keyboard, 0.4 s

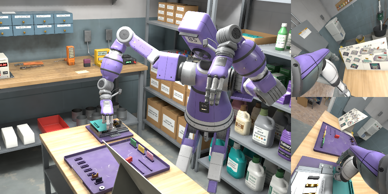R -166 762 1579, 0 100 -1, 15 -1 -99, 30, tips 15 24 125, 24 69 126, 7 70 125, -10 40 66. L 248 380 1057, 0 100 0, 39 0 92, 96, tips 15 12 123, 21 -106 124, 4 -106 125, -13 -107 122. Base. Camera 834, 1 35 94, 100 -4 0

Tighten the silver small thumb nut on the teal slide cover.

R> q46
